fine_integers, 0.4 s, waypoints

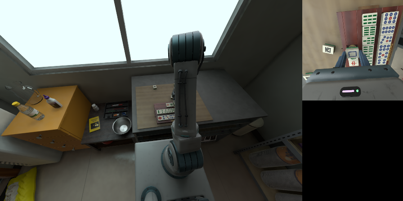R 471 -113 69, 0 1 -100, -100 -2 0, 39. Base. Camera -2 142 736, 61 -7 -79, -11 -99 0
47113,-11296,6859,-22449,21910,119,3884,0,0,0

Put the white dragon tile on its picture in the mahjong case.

47131,-11699,6352,-22395,21976,106,2883,-5,1,1
